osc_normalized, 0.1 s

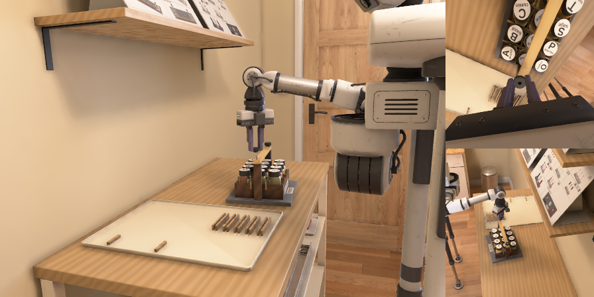R 566 -345 191, 0 0 -100, -78 -63 0, 23. Base. Camera 249 817 422, 34 -92 -19, -94 -34 -4

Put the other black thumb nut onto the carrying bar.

[-0.008, 0.014, 0.000, 0.000, 0.000, 0.000, 1.00, 0.000, 0.000, 0.000]
